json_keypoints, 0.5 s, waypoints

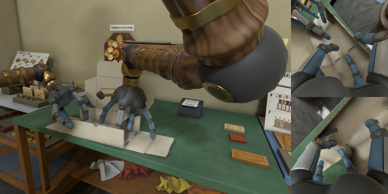R 656 -109 45, 4 11 -99, 100 9 5, 20, tips 0 -24 179, 110 0 179, -7 15 181, -110 0 179. L 631 87 51, 1 -78 -63, -100 -1 -1, 154, tips 0 72 176, 15 0 178, 1 -101 179, -37 1 176. Base. Camera 80 -422 360, 89 37 -27, 39 -92 4
{"right": {"points": [650.9, -121.5, 164.3, 636.1, -110.5, 44.0, 675.9, -107.0, 46.1], "thumb": [0.0, -24.3, 178.5], "index": [110.1, 0.1, 178.8], "middle": [-6.7, 15.3, 181.1], "ring": [-110.0, 0.0, 178.6]}, "left": {"points": [629.8, 179.9, 126.0, 544.4, 85.9, 49.9, 717.9, 87.2, 51.5], "thumb": [0.0, 72.0, 175.8], "index": [14.7, -0.4, 178.4], "middle": [0.7, -101.1, 179.1], "ring": [-37.5, 1.5, 176.0]}, "base": [0.0, 0.0, 0.000]}

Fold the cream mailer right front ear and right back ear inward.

{"right": {"points": [652.8, -99.2, 152.2, 635.7, -96.1, 31.6, 677.5, -92.5, 33.1], "thumb": [0.0, -26.3, 178.9], "index": [109.5, 0.3, 179.5], "middle": [-5.5, 16.2, 181.4]}, "left": {"points": [628.9, 179.1, 116.2, 552.5, 83.4, 42.6, 707.6, 84.4, 43.8], "thumb": [0.0, 62.1, 175.7], "index": [14.3, -0.3, 178.2], "middle": [0.7, -91.6, 181.1], "ring": [-53.5, 2.4, 180.0]}, "base": [-0.1, -0.1, 0.000]}
